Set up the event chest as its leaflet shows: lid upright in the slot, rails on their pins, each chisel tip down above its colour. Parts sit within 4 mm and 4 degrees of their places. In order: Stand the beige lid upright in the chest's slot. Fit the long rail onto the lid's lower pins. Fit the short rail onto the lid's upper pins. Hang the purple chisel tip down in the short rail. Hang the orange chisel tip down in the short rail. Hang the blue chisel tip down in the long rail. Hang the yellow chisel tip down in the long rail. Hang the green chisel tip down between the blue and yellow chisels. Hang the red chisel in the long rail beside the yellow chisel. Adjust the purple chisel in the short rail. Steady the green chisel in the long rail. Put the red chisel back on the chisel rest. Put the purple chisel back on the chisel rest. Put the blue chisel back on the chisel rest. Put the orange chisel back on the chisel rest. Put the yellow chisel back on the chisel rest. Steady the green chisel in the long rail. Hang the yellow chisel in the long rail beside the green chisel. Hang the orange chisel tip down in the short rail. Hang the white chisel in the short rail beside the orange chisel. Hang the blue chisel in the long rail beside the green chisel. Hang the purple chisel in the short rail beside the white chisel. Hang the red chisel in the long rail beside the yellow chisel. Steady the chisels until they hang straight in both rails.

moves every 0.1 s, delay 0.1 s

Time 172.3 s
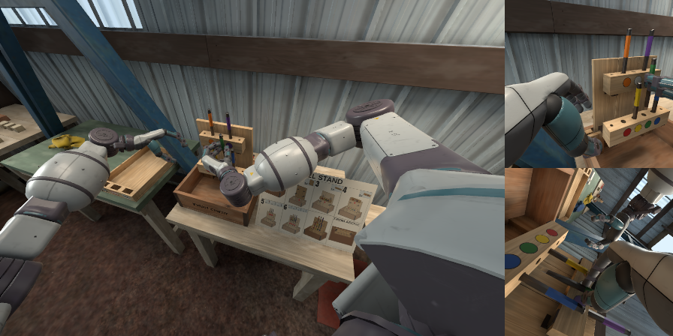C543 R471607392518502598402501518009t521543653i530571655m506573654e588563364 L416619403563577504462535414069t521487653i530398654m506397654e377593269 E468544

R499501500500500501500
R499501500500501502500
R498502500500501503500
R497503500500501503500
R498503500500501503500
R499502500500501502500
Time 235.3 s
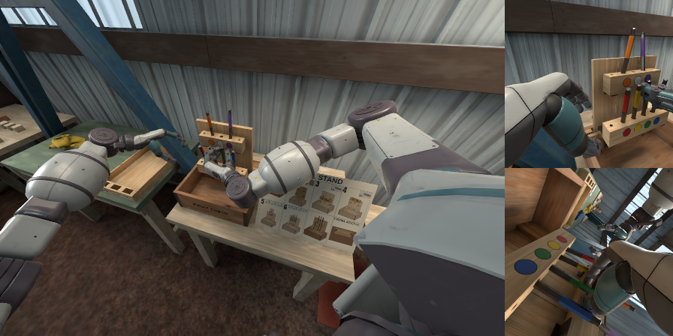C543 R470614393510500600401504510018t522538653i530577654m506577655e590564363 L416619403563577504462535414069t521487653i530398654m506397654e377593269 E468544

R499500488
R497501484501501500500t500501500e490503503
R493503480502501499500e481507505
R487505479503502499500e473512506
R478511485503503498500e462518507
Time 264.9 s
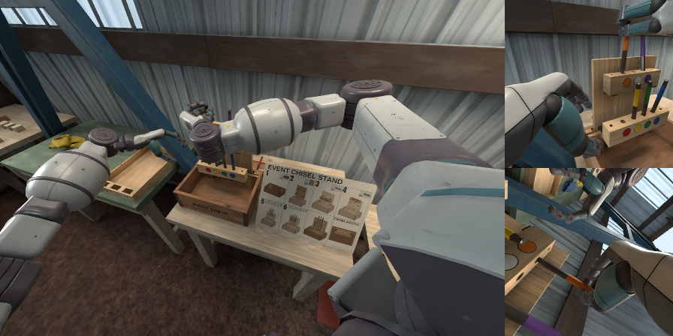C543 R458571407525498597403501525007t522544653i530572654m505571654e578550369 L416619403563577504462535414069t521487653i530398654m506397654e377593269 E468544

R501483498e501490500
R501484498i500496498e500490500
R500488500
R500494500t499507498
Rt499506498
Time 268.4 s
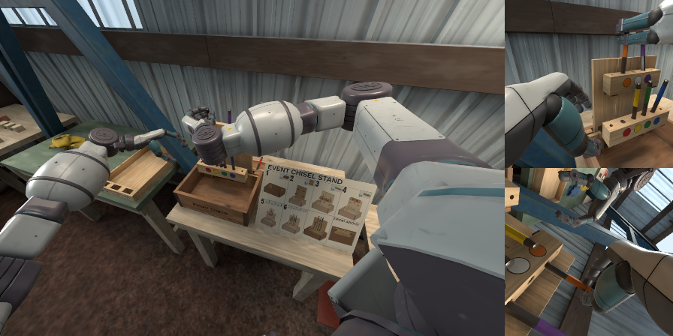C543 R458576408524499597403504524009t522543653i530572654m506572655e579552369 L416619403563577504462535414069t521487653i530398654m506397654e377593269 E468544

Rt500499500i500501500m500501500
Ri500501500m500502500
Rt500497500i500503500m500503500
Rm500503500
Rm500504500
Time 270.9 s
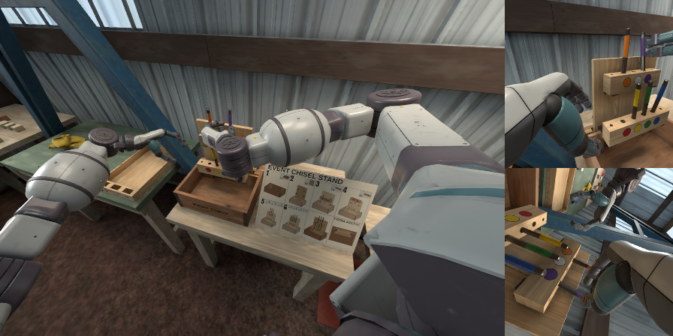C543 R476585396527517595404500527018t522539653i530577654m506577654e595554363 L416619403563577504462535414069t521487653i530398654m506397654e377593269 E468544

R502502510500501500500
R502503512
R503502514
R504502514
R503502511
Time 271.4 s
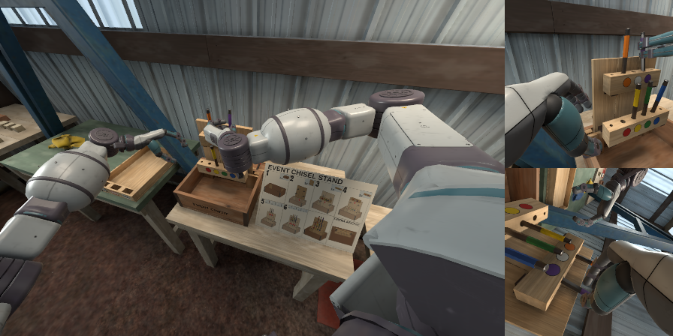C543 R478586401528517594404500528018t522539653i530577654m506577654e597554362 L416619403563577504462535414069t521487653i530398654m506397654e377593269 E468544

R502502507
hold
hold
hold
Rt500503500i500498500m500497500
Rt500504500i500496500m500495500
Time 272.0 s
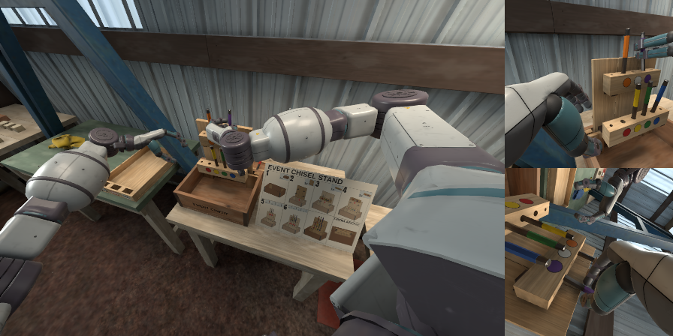C543 R479587404528517594404500528017t522539653i530577654m506577654e599554361 L416619403563577504462535414069t521487653i530398654m506397654e377593269 E468544

Rt500504500m500495500
Rt500501500i500496500m500495500
Ri500501500m500499500
Rt500506498i500498499m500498498
Rt501512497i500495498m500497498
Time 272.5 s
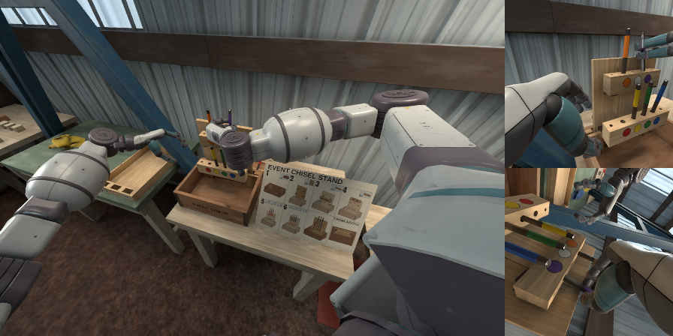C543 R479587404528517594404500528012t522541653i530573654m506573655e599554361 L416619403563577504462535414069t521487653i530398654m506397654e377593269 E468544

Rt501514496i500492498m500495498
R500499500501500500500
R500498500502500500500i499492497
R500495500502500499500
R500492499502500499500m500494497
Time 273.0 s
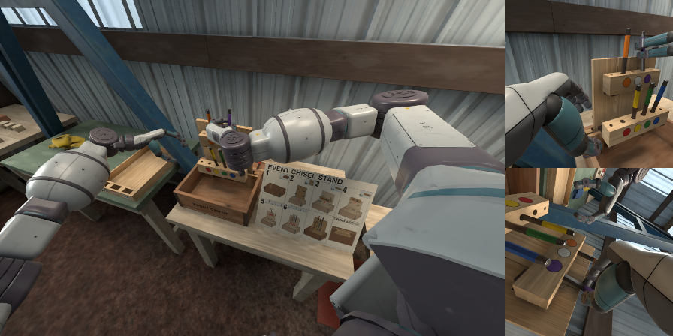C543 R479586404528516595404500528009t522543653i530572654m506573655e599554361 L416619403563577504462535414069t521487653i530398654m506397654e377593269 E468544

R500487499503500499500e499493501
R500483499503500499500
R499477500503500499500
R499475500503500499500
R500475499504500499500
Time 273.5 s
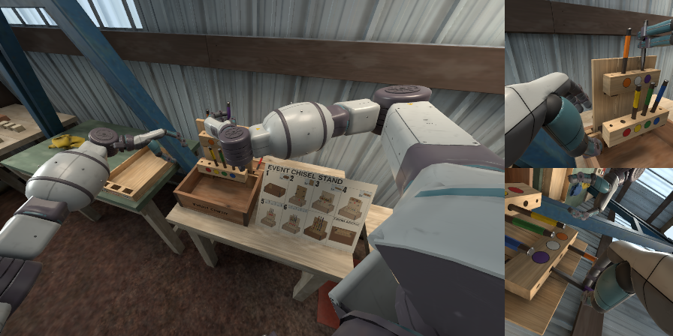C543 R478578404528511595404500528009t522543653i529572654m506572654e598551362 L416619403563577504462535414069t521487653i530398654m506397654e377593269 E468544

R500478498504500499500
R499483498503500499500e498492501
R499489498502500499500
R499494499
hold
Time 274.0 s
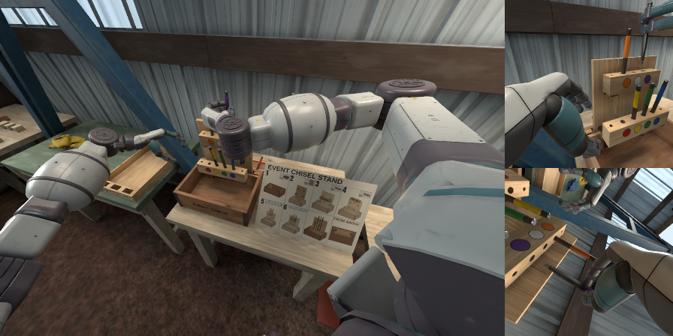C543 R478569403528506596404501528009t522543653i529572654m506572654e598548362 L416619404563577504462535414069t521487653i530398654m506397654e377593269 E468544

hold
hold
hold
R499499496t500511497i500493498m500496499
R498498493t500510497
R496495488498500500500i500494498
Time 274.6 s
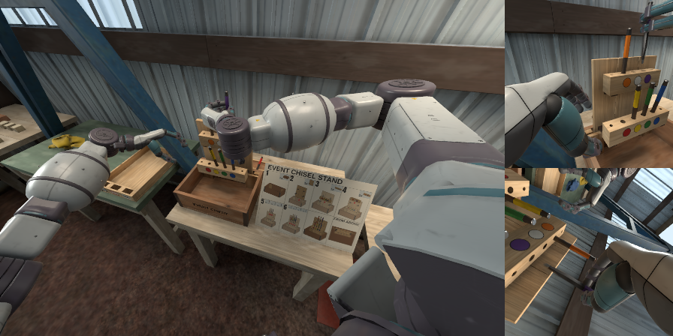C543 R478569403528506596404501528009t522543653i529573654m506572654e598548362 L416619403563577504462535414069t521487653i530398654m506397654e377593269 E468544

R496492488496500501500t500509497
R498487494491499502500
R502482505487499503500t499508498i500494498m501496498
R509476521483497504500
R515475536481496505500
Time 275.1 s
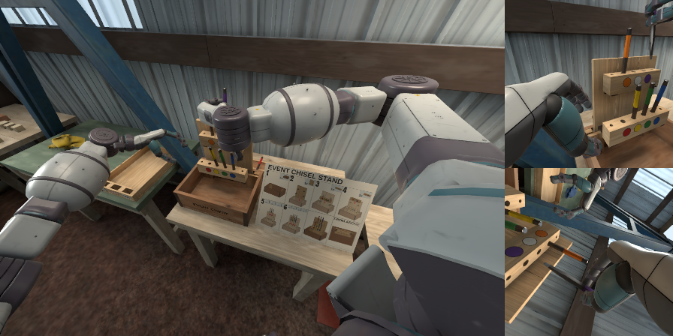C543 R477564400527517595404501527009t522543653i529573654m506572655e598545362 L416619403563577504462535414069t521487653i530398654m506397654e377593269 E468544

R522477548481495506500e540482479
R525483552482493507500e540486477
R528495552483492508500
R528508549483492508500
R527523544482493507500
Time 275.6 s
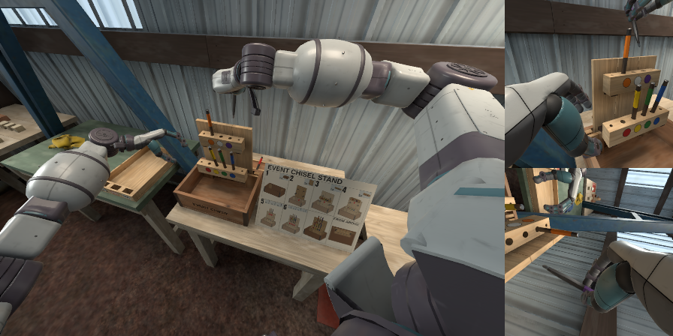C543 R486557421515548586402499518009t521543653i530572654m506572655e615538353 L416619404563577504462535414069t521487653i530398654m506397654e377593269 E468544

R525534539481494507500
R522546534480496507500
R518552530480498506500
R514556526480499505500e495506504
R510558522480500504500
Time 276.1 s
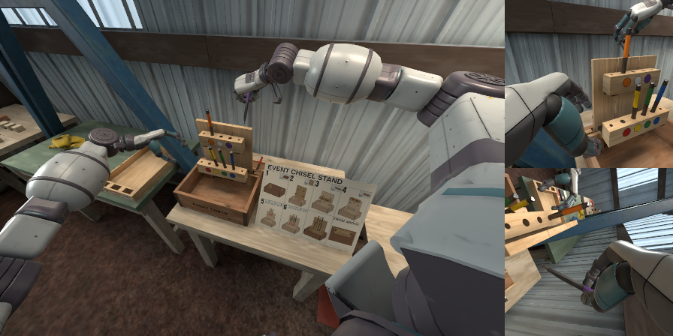C543 R497576439501575566401491511009t521543653i530572654m506572655e622541348 L416619403563577504462535414069t521487653i530398654m506397654e377593269 E468544

R508559518481502503500i500496499
R506560514481503503500
R505562512483503503500
R504562511484503503500e481516511
R503563509485503502500e480518511
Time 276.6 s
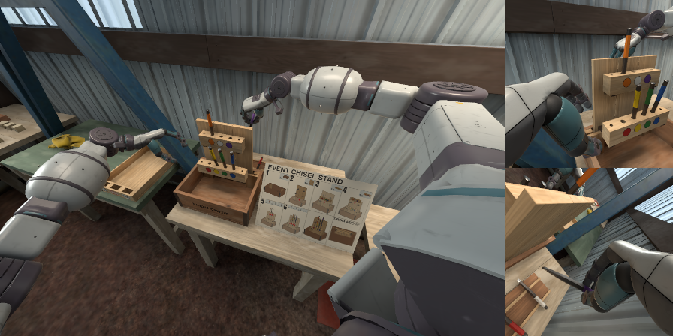C543 R502607446496593538402489517009t521543653i530572654m506572655e615548353 L416619403563577504462535414069t521487653i530398654m506397654e377593269 E468544

R502562508485503502500e478521511
R502565506486503502500e477526510
R501562506487504502500e476528509
R501560505488504502500e475529508
R501561502489503501500e474531507
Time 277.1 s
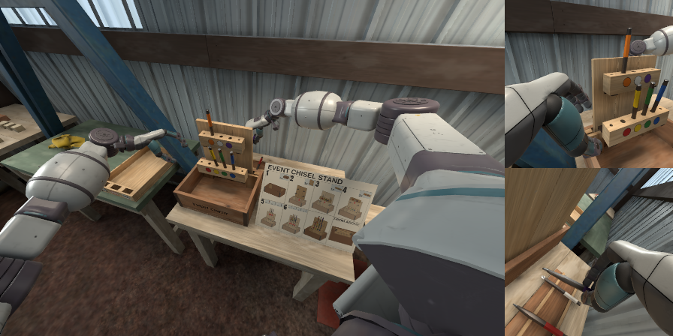C543 R503640450494599513404491525008t521544653i530572654m506572655e604559358 L416619403563577504462535414069t521487653i530398654m506397654e377593269 E468544

R501556502492502501500e476529505
R500547502494502501500
R500537501
R500529499499501500500
R500519499
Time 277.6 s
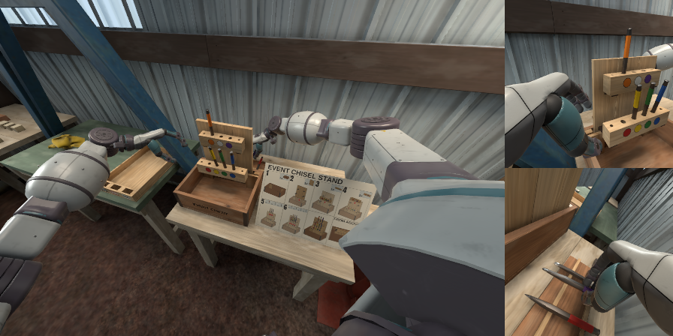C543 R503666450492600499405492530008t521544653i530572654m506572655e592574360 L416619403563577504462535414069t521487653i530398654m506397654e377593269 E468544

R501511500
R500505500
hold
hold
hold
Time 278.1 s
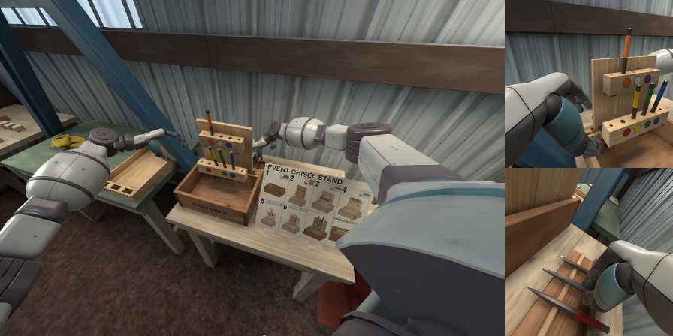C543 R503672450492600499405492531008t521544653i530572654m506572655e590577360 L416619403563577504462535414069t521487653i530398654m506397654e377593269 E468544

R500500500
R500501500499501500500
R499503500499503500500
R499504500499504500500
R499505500499504500500
R499505500499504500500
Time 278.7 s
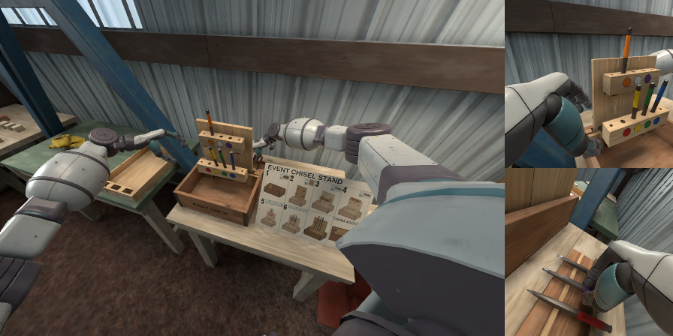C543 R503674450492600498406493535008t521544653i530572654m506572655e590577360 L416619403563577504462535414069t521487653i530398654m506397654e377593269 E468544

R499504500499504500500
R500504500
R500500500500500500500
hold
Rt501507498
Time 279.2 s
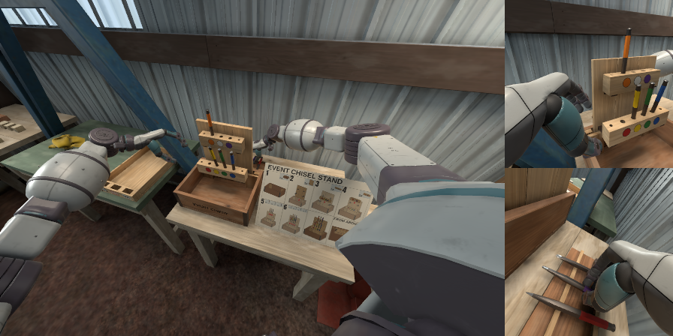C543 R502675450492600497408493538008t521544653i530572654m506572655e589578360 L416619403563577504462535414069t521487653i530398654m506397654e377593269 E468544

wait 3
Rt501506498m500497499
Rt500503499i500499499m500499499
R500500500500501500500t500499500i500501500m500501500
hold
Rt500499500i500501500m500501500
Rt500499500i500501500m500501500
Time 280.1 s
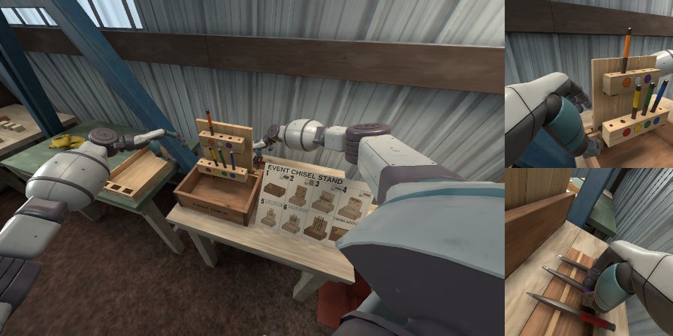C543 R502675450492600497408493539011t521542653i530573654m506573655e590578360 L416619403563577504462535414069t521487653i530398654m506397654e377593269 E468544

Rt500498500i500503500m500502500
Rt500496500i500503500m500504500
Rt500497500m500503500
hold
Ri500501500m500501500
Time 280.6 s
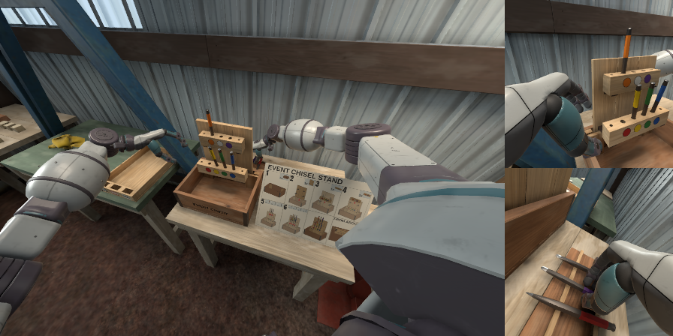C543 R502675450492600497408493539018t521538653i530576654m506577655e590578360 L416619403563577504462535414069t521487653i530398654m506397654e377593269 E468544

R500498500
R500495500t501500500i500501501
R500489500
R500482500i500501500
R500470500502499499500
R499459500503498498500i500499500m500499500
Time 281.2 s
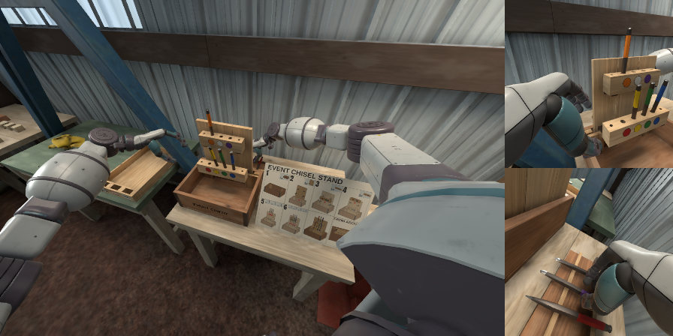C543 R502671450492600497408493539019t521538653i530578655m506578655e591576360 L416619403563577504462535414069t521487653i530398654m506397654e377593269 E468544

R498448499506498497500i500499500e518467500
R497443497508498496500e520463499
R496438497511498496500e521462498
R494438495512498495500
R492437494515498494500
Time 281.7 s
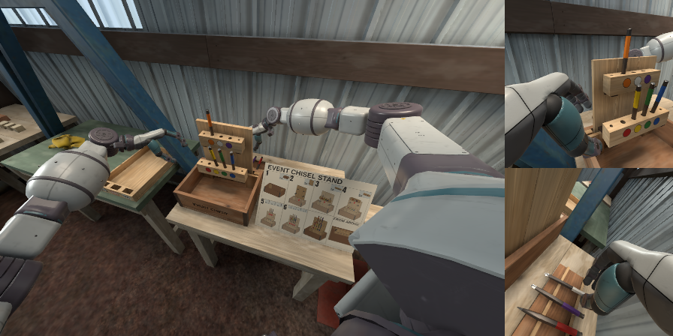C543 R501646450497600509406494535018t521538653i530577654m506577655e601560360 L416619404563577504462535414069t521487653i530398654m506397654e377593269 E468544

R490437492517499494500
R488440488519500494500
R487441485521502494500
R486444480524502494500e515484492
R487448476525503495500
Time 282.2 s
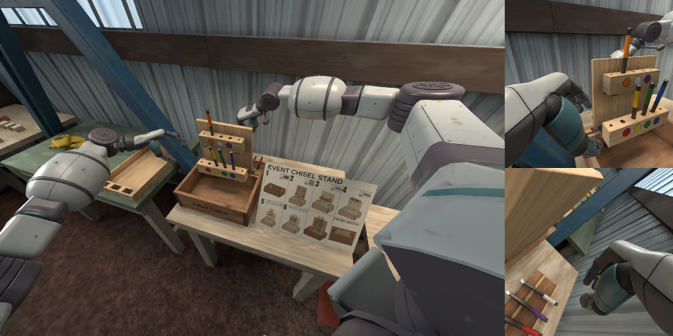C543 R497614446508592539406494533018t521538653i530577654m506577655e610547356 L416619403563577504462535414069t521487653i530398654m506397654e377593269 E468544

R487454470526503496500
R488457466527504496500
R488462461528504497500
R489466457528504498500
R490472453529504499500e496508502
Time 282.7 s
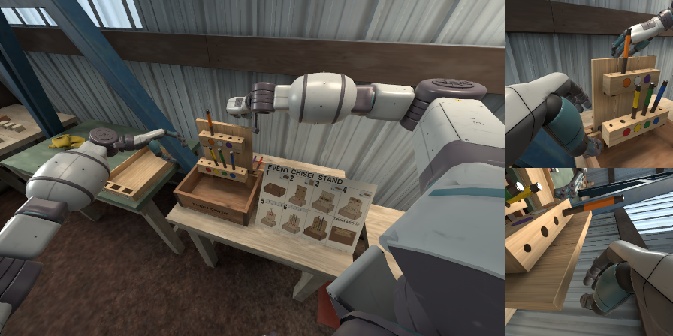C543 R490589432517564575407485533018t521538653i530577654m506577655e615545353 L416619403563577504462535414069t521487653i530398654m506397654e377593269 E468544

R491477450529504499500e491510505
R492483447529504500500e486515508
R492489445529503501500e481521510
R492496444529502502500e477526511
R491501444528501502500e472529512
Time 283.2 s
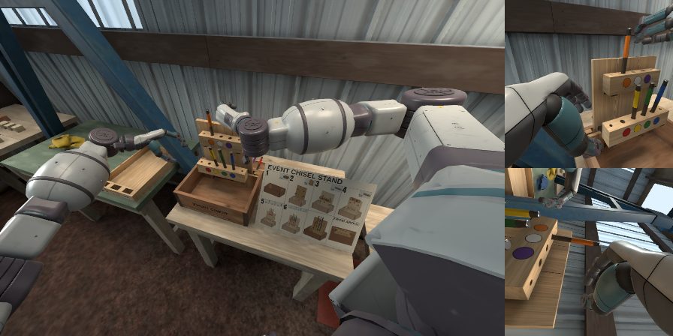C543 R486575407521521595409469527018t521538653i530577654m506577655e611552355 L416620403563577504462535414069t521487653i530398654m506397654e377593269 E468544

R491511446526501502500e470532511
R491521449524500500500e470534509
R492531458519499497500e475532505
R493543468514498494500e480530502
R495553480508498490500e487526500
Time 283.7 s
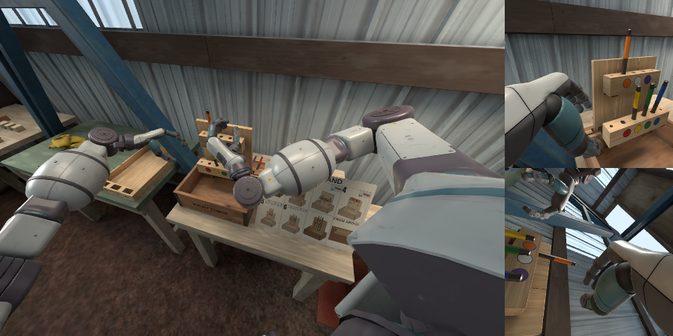C543 R481579381520481596410459510018t522538653i530577654m506577655e598567360 L416619404563577504462535414069t521487653i530398654m506397654e377593269 E468544

R496559490502498487500e492520498
R497562499496499484500e497514497
R499561506493499483500e499509497
R499557510491500484500e501506499
R500550511490500485500e500504499
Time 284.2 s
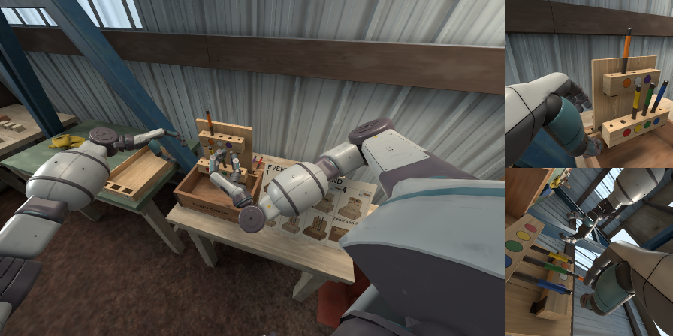C543 R479607376511475596402479506018t522538653i530577654m506577655e594576359 L416619404563577504462535414069t521487653i530398654m506397654e377593269 E468544

R499536510491500489500e501500500
R500524508494500492500e501498500
R500514504496500496500
hold
R500500500
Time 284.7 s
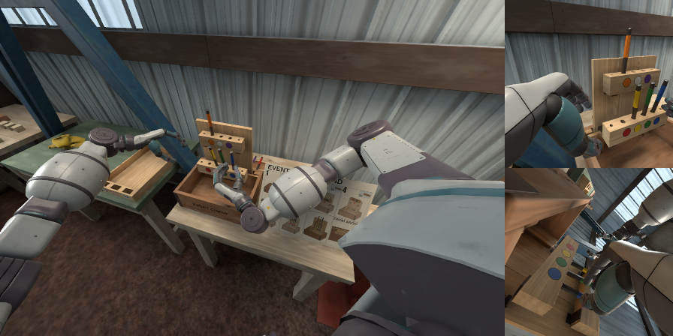C543 R479625380508485599400498508018t522538653i530577654m506577655e594577359 L416619403563577504462535414069t521487653i530398654m506397654e377593269 E468544

hold
hold
R501500502500500499500
R501500505
R502500508501500498500
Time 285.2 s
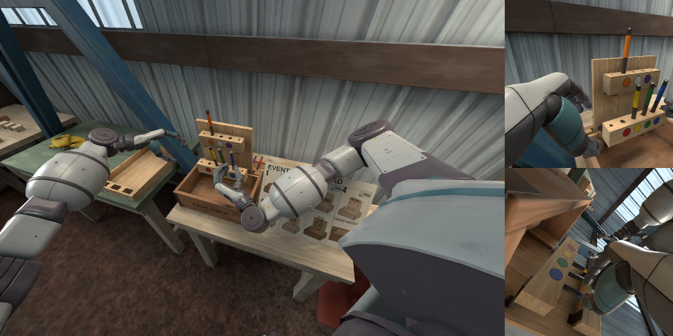C543 R479625381508486599400499508018t522538653i530577654m506577655e595577358 L416619403563577504462535414069t521487653i530398654m506397654e377593269 E468544

R503500511501500498500
R503500512501500498500
R502499513
R501498512
R501498509
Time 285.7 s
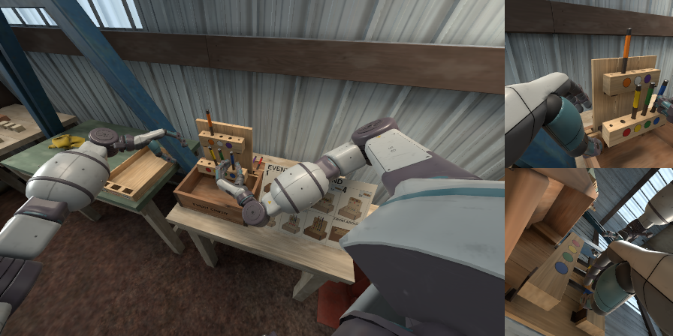C543 R480624387507484598400501508018t522538653i530577654m506577655e597575358 L416619403563577504462535414069t521487653i530398654m506397654e377593269 E468544

R501499505
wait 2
Rm500499500
Rt500503500i500496500m500496500
Rt500504500m500495500
Rt500504500i500495500m500495500
